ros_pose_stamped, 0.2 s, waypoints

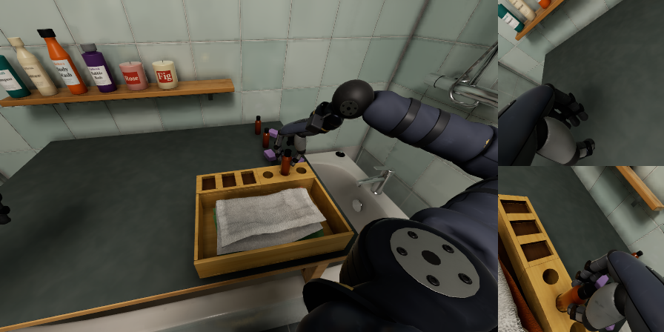R 378 -407 129, 1 5 -100, 99 12 2, 21, tips 15 28 124, 24 64 126, 6 64 125, -10 43 56, -22 42 51. L 501 163 192, 0 1 -100, -97 23 1, 26, tips 14 -26 124, 21 -68 125, 4 -68 125, -13 -68 122, -28 -70 109. Base. Head -39 40. Camera 116 -54 461, 59 -48 -64, -63 -78 0
right_pose: {position: {x: 0.3785, y: -0.4068, z: 0.1292}, orientation: {x: -0.665, y: -0.747, z: -0.022, w: 0.012}}
right_gripper: {position: 0.0208}
right_thumb: {thumb_x: 0.0149, thumb_y: 0.0281, thumb_z: 0.1245}
right_index: {index_x: 0.0239, index_y: 0.0638, index_z: 0.1259}
right_middle: {middle_x: 0.0062, middle_y: 0.0640, middle_z: 0.1248}
right_ring: {ring_x: -0.0097, ring_y: 0.0431, ring_z: 0.0560}
right_little: {little_x: -0.0221, little_y: 0.0416, little_z: 0.0512}
left_pose: {position: {x: 0.5015, y: 0.1631, z: 0.1922}, orientation: {x: -0.620, y: 0.785, z: 0.004, w: 0.001}}
left_gripper: {position: 0.0263}
left_thumb: {thumb_x: 0.0144, thumb_y: -0.0265, thumb_z: 0.1244}
left_index: {index_x: 0.0213, index_y: -0.0678, index_z: 0.1251}
left_middle: {middle_x: 0.0037, middle_y: -0.0677, middle_z: 0.1251}
left_ring: {ring_x: -0.0128, ring_y: -0.0681, ring_z: 0.1217}
left_little: {little_x: -0.0276, little_y: -0.0701, little_z: 0.1093}
base: {forward: 0.0000, left: 0.0000, turn_left: 0.000}
head: {pan: -0.681, tilt: 0.701}

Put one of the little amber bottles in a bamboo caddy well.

right_pose: {position: {x: 0.3786, y: -0.4069, z: 0.1240}, orientation: {x: -0.665, y: -0.747, z: -0.019, w: 0.012}}
right_gripper: {position: 0.0066}
right_thumb: {thumb_x: 0.0169, thumb_y: 0.0412, thumb_z: 0.1213}
right_index: {index_x: 0.0224, index_y: 0.0549, index_z: 0.1235}
right_middle: {middle_x: 0.0061, middle_y: 0.0592, middle_z: 0.1230}
right_ring: {ring_x: -0.0098, ring_y: 0.0433, ring_z: 0.0559}
right_little: {little_x: -0.0218, little_y: 0.0417, little_z: 0.0512}
left_pose: {position: {x: 0.5012, y: 0.1638, z: 0.1923}, orientation: {x: -0.620, y: 0.785, z: 0.004, w: 0.001}}
left_gripper: {position: 0.0266}
left_thumb: {thumb_x: 0.0147, thumb_y: -0.0269, thumb_z: 0.1244}
left_index: {index_x: 0.0213, index_y: -0.0670, index_z: 0.1250}
left_middle: {middle_x: 0.0037, middle_y: -0.0670, middle_z: 0.1251}
left_ring: {ring_x: -0.0127, ring_y: -0.0674, ring_z: 0.1216}
left_little: {little_x: -0.0275, little_y: -0.0695, little_z: 0.1093}
base: {forward: 0.0001, left: 0.0000, turn_left: 0.001}
head: {pan: -0.676, tilt: 0.701}
